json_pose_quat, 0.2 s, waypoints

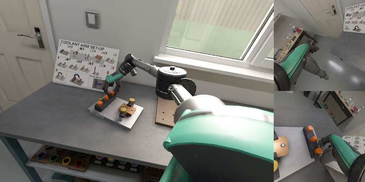R 576 -510 69, 0 0 -100, 55 84 0, 30, tips 15 24 124, 24 69 125, 7 69 125, -10 40 66, -22 40 59. L 555 -38 488, 0 0 -100, -100 0 0, 96, tips 15 12 123, 21 -106 124, 4 -106 125, -13 -107 122, -28 -104 102. Base. Head -53 26. Camera 135 -74 489, 45 -72 -53, -79 -60 14
{"right": {"position": [0.576, -0.510, 0.069], "rotation": [0.003, 0.284, 0.959, 0.000], "gripper": 0.030, "thumb": [0.015, 0.024, 0.124], "index": [0.024, 0.069, 0.125], "middle": [0.007, 0.069, 0.125], "ring": [-0.010, 0.040, 0.066], "little": [-0.022, 0.040, 0.059]}, "left": {"position": [0.555, -0.038, 0.488], "rotation": [0.001, 0.707, -0.707, 0.000], "gripper": 0.096, "thumb": [0.015, 0.012, 0.123], "index": [0.021, -0.106, 0.124], "middle": [0.004, -0.106, 0.125], "ring": [-0.013, -0.107, 0.122], "little": [-0.028, -0.104, 0.102]}, "base": [0.000, 0.000, 0.000], "head": [-0.932, 0.460]}

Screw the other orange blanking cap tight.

{"right": {"position": [0.576, -0.509, 0.068], "rotation": [0.002, 0.289, 0.957, 0.000], "gripper": 0.020, "thumb": [0.015, 0.029, 0.124], "index": [0.024, 0.064, 0.125], "middle": [0.007, 0.064, 0.125], "little": [-0.021, 0.040, 0.059]}}
